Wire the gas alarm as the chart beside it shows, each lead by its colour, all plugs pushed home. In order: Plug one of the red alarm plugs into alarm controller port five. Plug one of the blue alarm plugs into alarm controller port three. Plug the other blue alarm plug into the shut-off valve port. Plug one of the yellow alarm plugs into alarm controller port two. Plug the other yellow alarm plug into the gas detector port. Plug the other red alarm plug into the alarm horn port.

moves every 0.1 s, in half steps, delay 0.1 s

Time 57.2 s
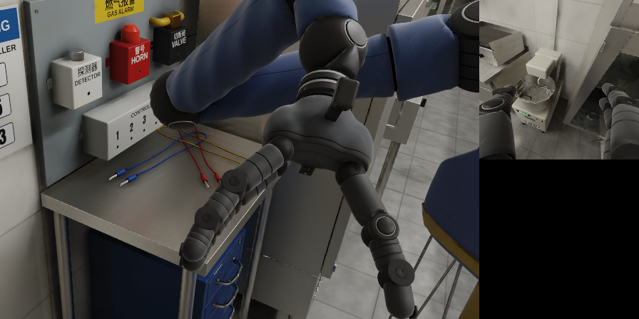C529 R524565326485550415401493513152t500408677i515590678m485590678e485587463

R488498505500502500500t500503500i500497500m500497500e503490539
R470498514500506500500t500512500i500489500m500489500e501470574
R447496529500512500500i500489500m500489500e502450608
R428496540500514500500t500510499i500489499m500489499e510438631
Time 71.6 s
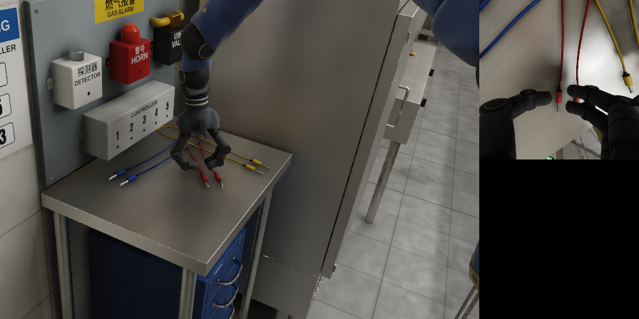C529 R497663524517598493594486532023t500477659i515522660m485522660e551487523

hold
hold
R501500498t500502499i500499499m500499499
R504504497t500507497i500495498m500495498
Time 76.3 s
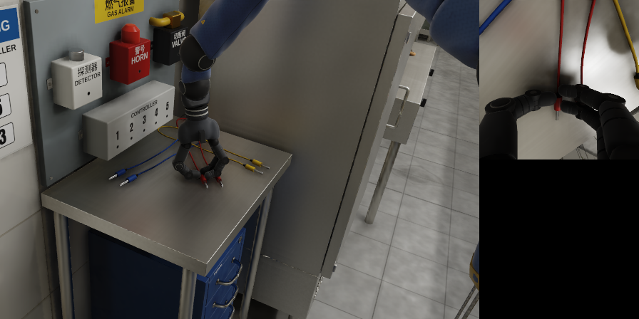C529 R498670523518598493594485532004t500484659i515508660m485513660e547492523

Re475500483
Rt500511494i500491495m500490495e475500483
Re473500482
Rt500512493i500490494m500489494e473502482
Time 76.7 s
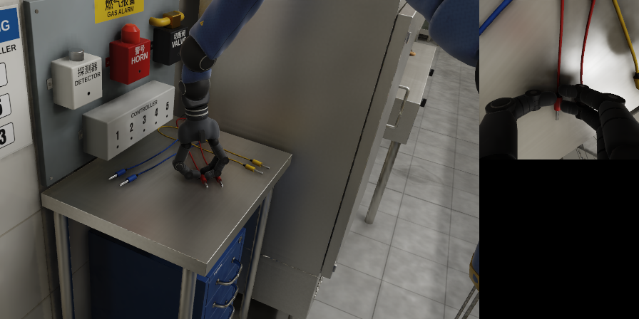C529 R498670523518598493594485532003t500484659i515508660m485513661e543489518

Re473502482
Rt500513492e475504483
Re473506482
Rt500514492i500489494m500488494e474504480
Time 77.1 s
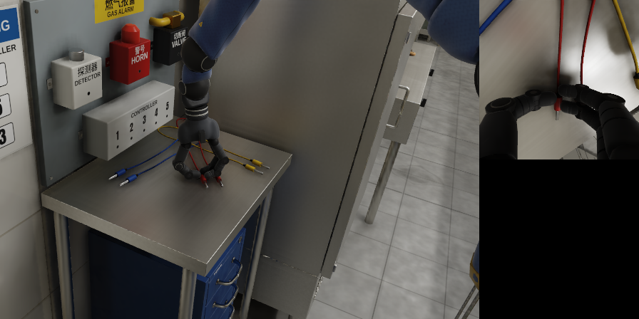C529 R498670523518598493594485532003t500484659i515507660m485513661e538486514

R501500498e474502480
Rt500515491i500488493m500487493e473506482
Re475506483
Rt500516490m500486492e476506481
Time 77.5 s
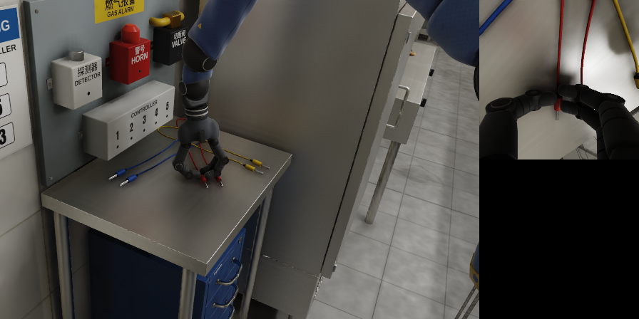C529 R498670523518598493594485532003t500485659i515507660m485513661e534484509

Re474508480
R504500497t500517489i500487492m500485492e474508480
Re475508483
Re475510483
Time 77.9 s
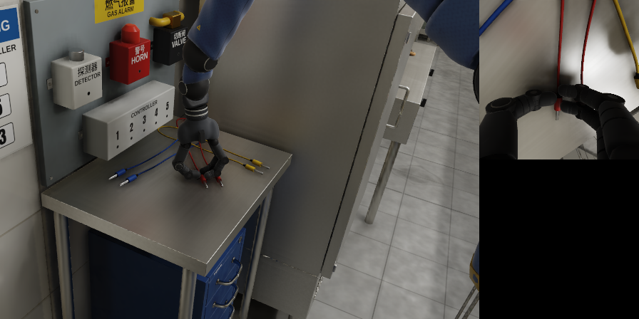C529 R498670523518598493594485532003t500485659i515507660m485513661e529482504

Rt500518488i500486491m500484491e479512485
hold
hold
hold
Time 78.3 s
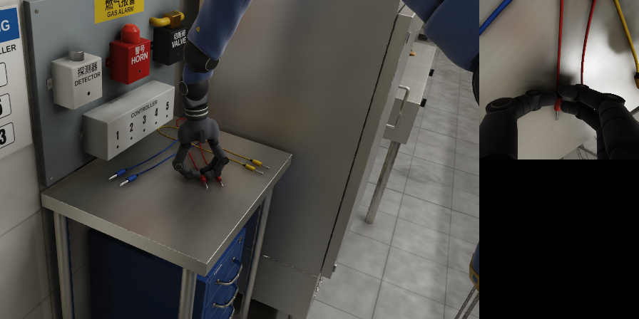C529 R498670523518598493594485532003t500485659i515507660m485513661e525482501

hold
hold
hold
hold
R502484501
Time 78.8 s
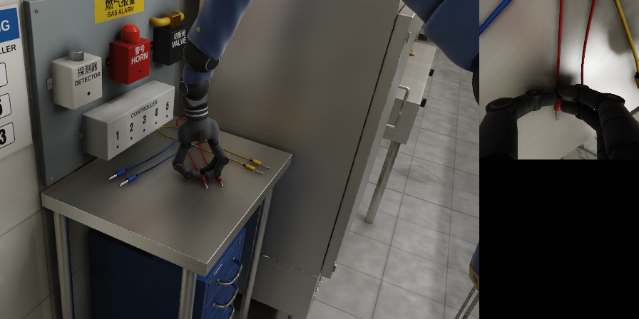C529 R498670523518598493594485532003t500485659i515507660m485513661e525482501

R498468504500504500500
R495456515499518502500
R493452528499534502500
R493462537498552504500
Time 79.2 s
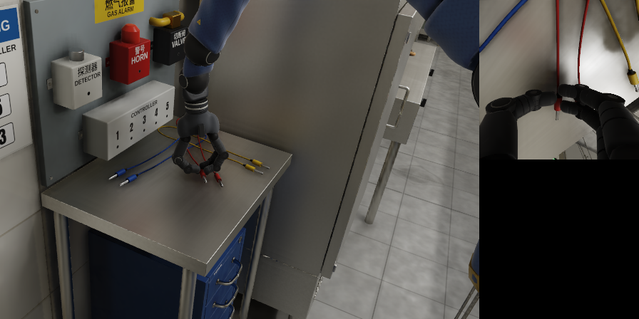C529 R497665524517598492596486526003t500485659i515507660m485513661e528478500

R495476538498566504500
R496484538498572504500
R496484538500574504500
R497484537500572504500
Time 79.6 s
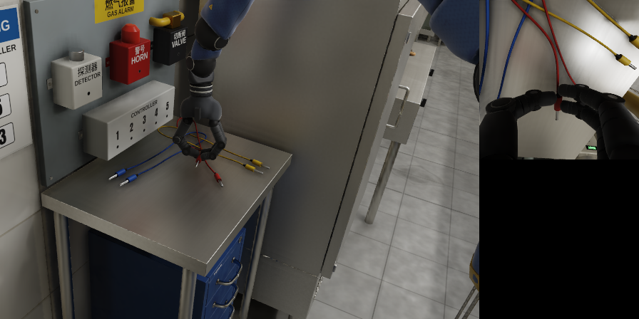C529 R495659533509599485597488480003t500485659i515507660m485513661e538475508

R498484535502572505500
R495484536503572504500
R495484536503572504500
R495484536503572504500
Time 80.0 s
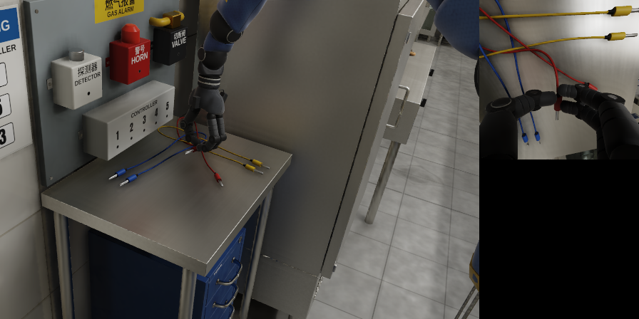C529 R494656541497599485572492431003t500485659i515507660m485513661e550475516

R494486535504572502500
R492486534505572503500
R492486534506572501500
R490486533504572500500
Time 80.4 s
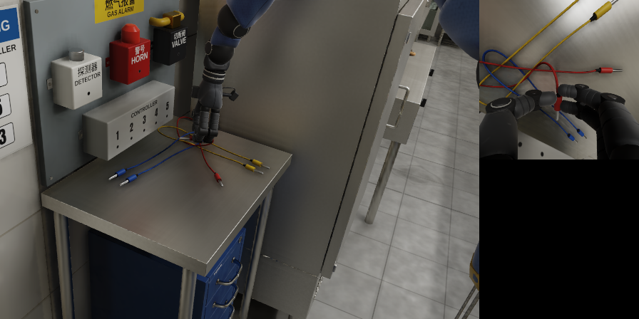C529 R492653549488599492524495403003t500485659i515507660m485513661e561475522

R486488533504572500500
R483488534504564500500
R479488532503552499500
R478492525503532499500
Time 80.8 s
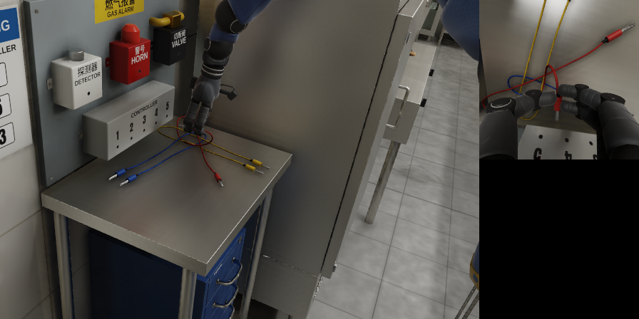C529 R489651557486599502471498404003t500485659i515507660m485513661e566477525

R480494517503514499500
R487494507
hold
hold
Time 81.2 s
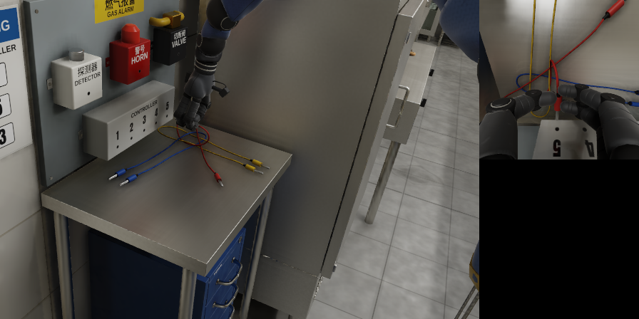C529 R485650562488599505456499410003t500485659i515507660m485513661e564479526

hold
hold
hold
R497500501500498500500
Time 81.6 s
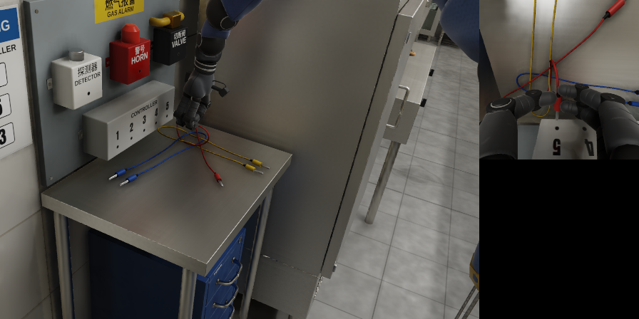C529 R485650562487599505457500410003t500485659i515507660m485513661e564479526

R492500503501496498500
R492498503501496498500
R492498503
R492498503
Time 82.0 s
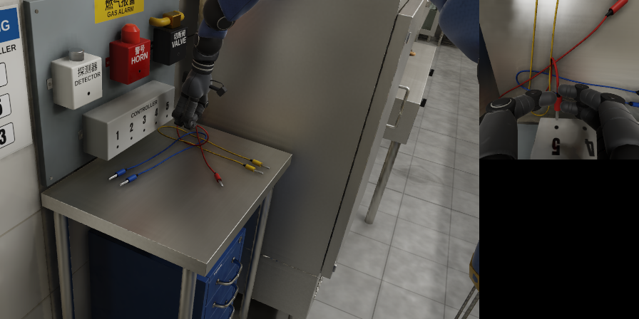C529 R483650563488599505459500409003t500485659i515507660m485513661e563480525

R490496502
R490496502
R492496503
R492496503
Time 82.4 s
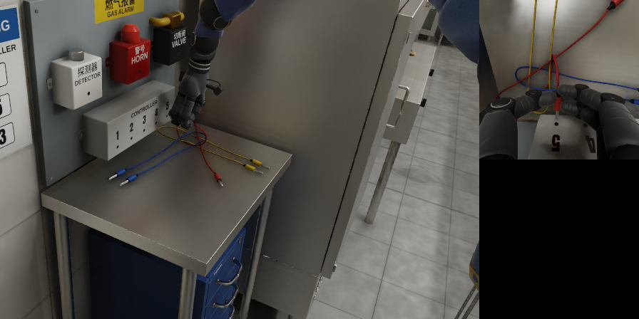C529 R481650564488599505459500409003t500485659i515507660m485513661e561481525

R491496504
R491498504
R492498503
R492498503
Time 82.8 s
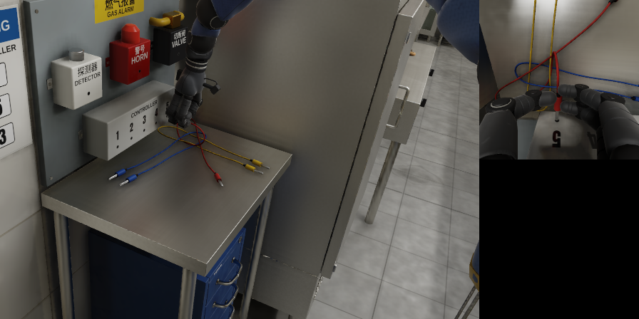C529 R478650565488599505459500409003t500485659i515507660m485513661e560482525

R492496503
R490498502
R489498504
R491498504
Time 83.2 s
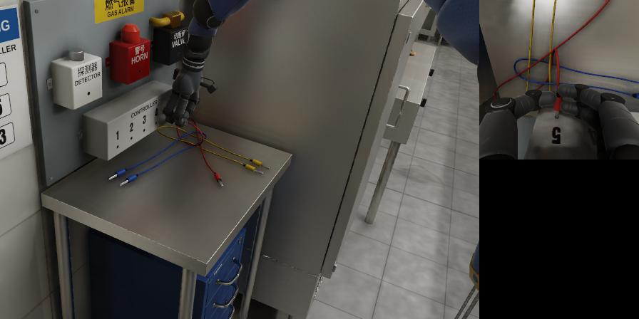C529 R476650566488599505459500409003t500485659i515507660m485513661e559483525

R491496504
R488496505
R487498504
R487496504
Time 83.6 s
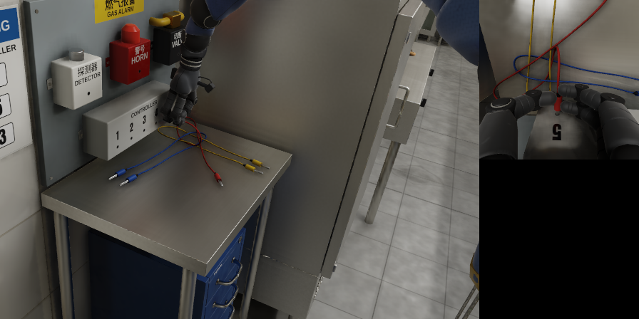C529 R475650567489599505459500409003t500485659i515507660m485513661e558485525

R484498505
R483498507
R480498508
R481498506
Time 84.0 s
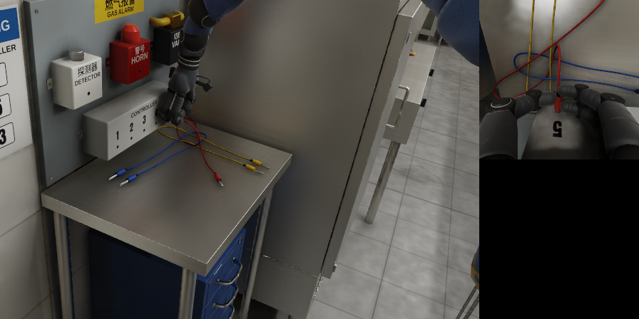C529 R473650567488599505459500409003t500485659i515507660m485513661e556486525

R481498506
R481498506
R480498508
R501498498500500500500
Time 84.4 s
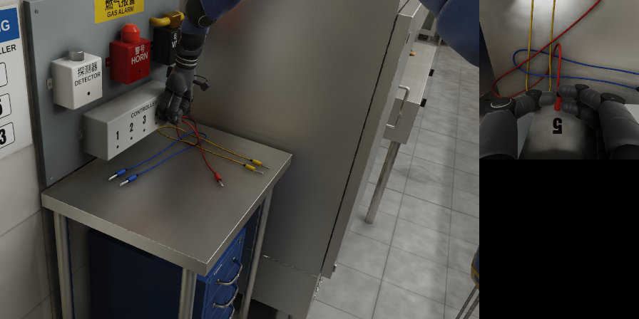C529 R472650568489599505459500409003t500485659i515507660m485513661e555487525

hold
R500500500500500500500
hold
hold
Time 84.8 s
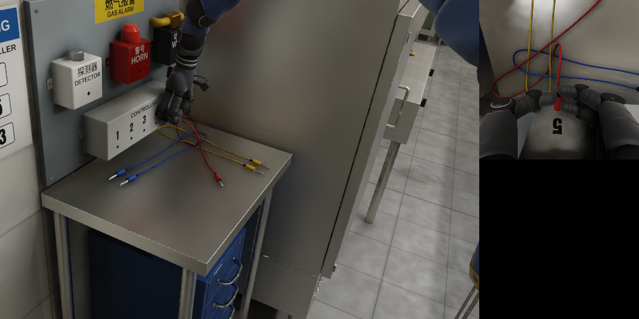C529 R472650568488599505459500409003t500485659i515507660m485513661e556486525

hold
R498498499
R501498498
R502498496
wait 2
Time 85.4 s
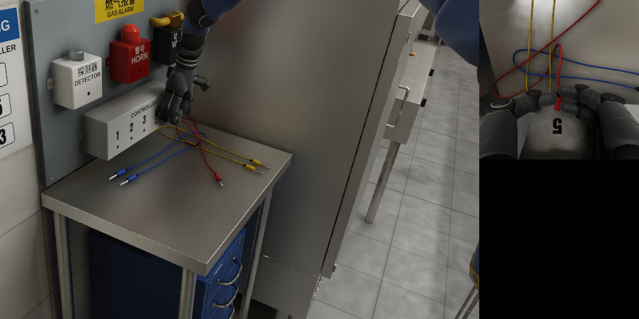C529 R472650568488599505459500409003t500485659i515507660m485513661e556486525

R504496497t500516490i500488493m500486492
Rt500504495i500502497m500499496
R504496497t500490499i500513499m500513499
R504492497t500483501i500521500m500514499
R504482497t500480503i500523501m500517501
R505474494501500503500t500489502i500514501m500510501
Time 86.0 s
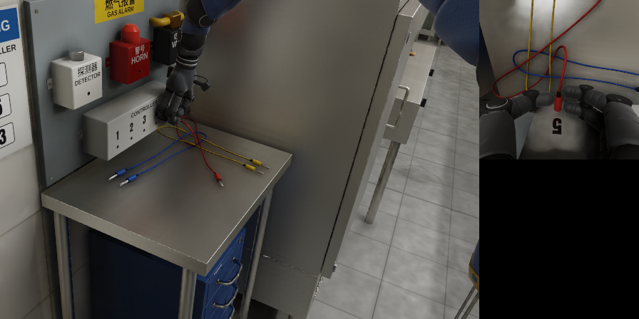C529 R472650568488599505459500409020t500477658i515517659m485521659e556485525

R503470472500498504500t500497500i500506500m500505500
R496472446500496509500
R488490418497494519500t500502499
R484510398497490528500
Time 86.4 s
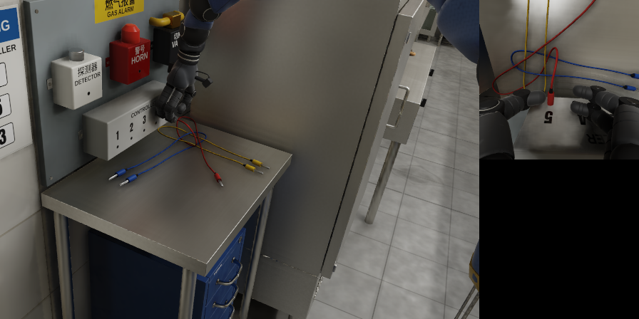C529 R471645562485599505460499408041t500467659i515531660m485531660e561480524

R483522391497488532500
R481524390496488534500
R481524392498488535500
R479526391498488535500
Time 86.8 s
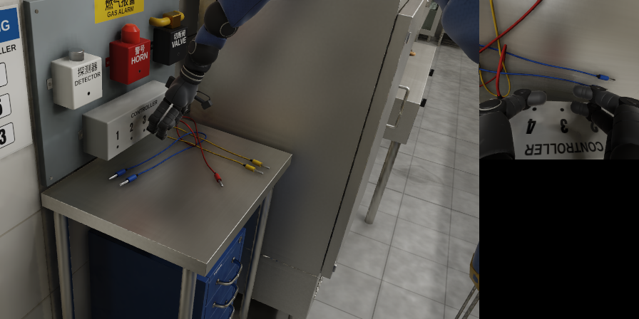C529 R466649539463593502469490405040t500468659i515531660m485531660e568481528

R476530392498488535500
R476534396501490534500
R473536410500492527500
R472536427499494520500
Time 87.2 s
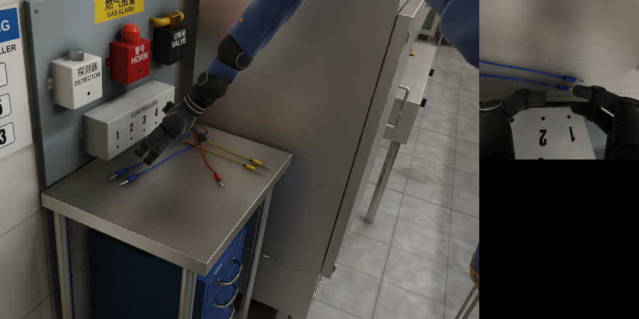C529 R460655516441581499481484403040t500468659i515531660m485531660e567491532

R476530454501496512500
R483520476
R492508489
R499500497
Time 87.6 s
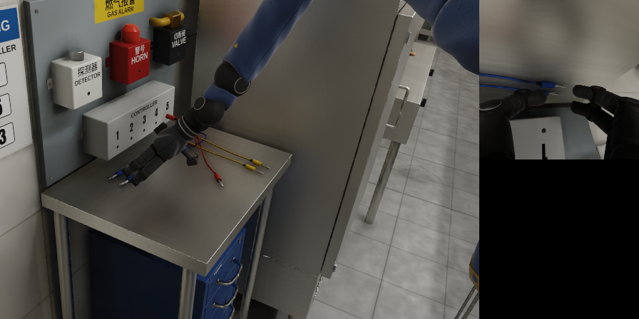C529 R454662505434575497485483403040t500468659i515531660m485531660e561500532

hold
hold
R493502501497500492500
R484506501496498485500
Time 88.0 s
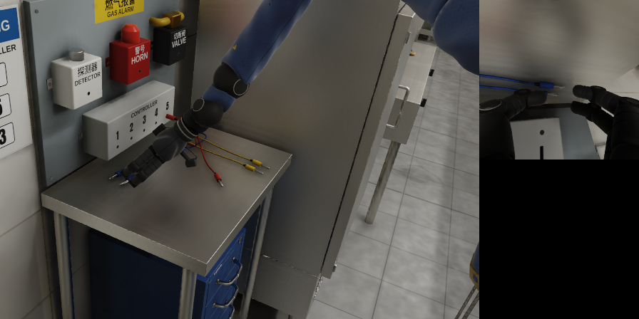C529 R454662505434575497485483403040t500468659i515531660m485531660e560500532

R480508499497496483500
R480508499497496483500
R479508505499498488500
R480510512
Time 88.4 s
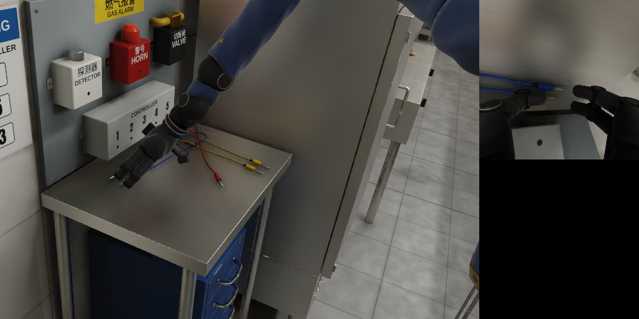C529 R450665505444582493485482403040t500468659i515531660m485531660e557501531

R485516512
R491518504
R499510502
R508500497
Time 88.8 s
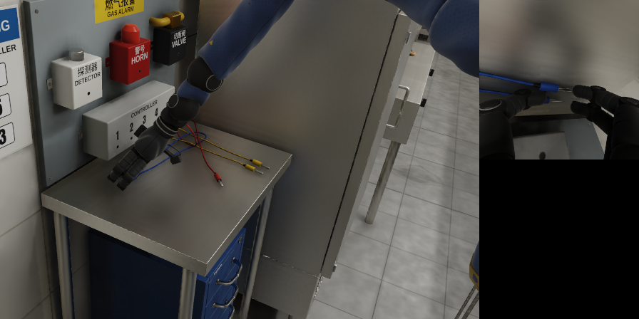C529 R446669507445583493485482403040t500468659i515531660m485531660e553505530

R521498490
R530498484
R539498481t500498500
R542498479t500498500
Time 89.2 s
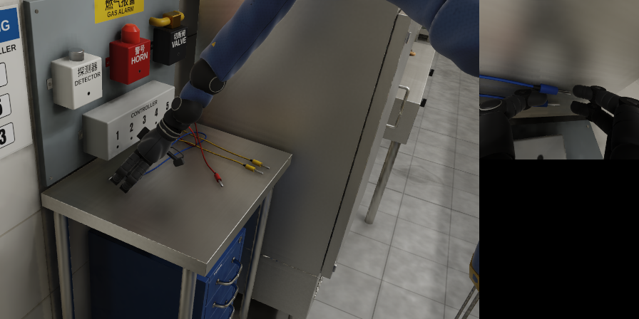C529 R449669505445583494485483403039t500469658i515531660m485531660e554504530

R542498479t500498501e507500504
R537498480e505502503
R528498485e503506504
R520494492t500500501e502500501
